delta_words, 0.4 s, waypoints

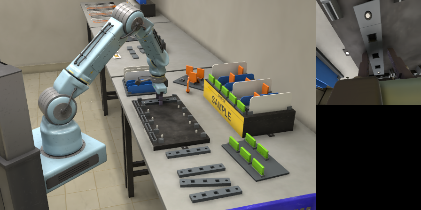R -6 731 1628, -1 100 0, 25 0 -97, 41. Base. Camera 765, 0 42 91, 100 1 0

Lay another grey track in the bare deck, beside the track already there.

R up 18 near 3 tipaway 0 open 3 B500500500
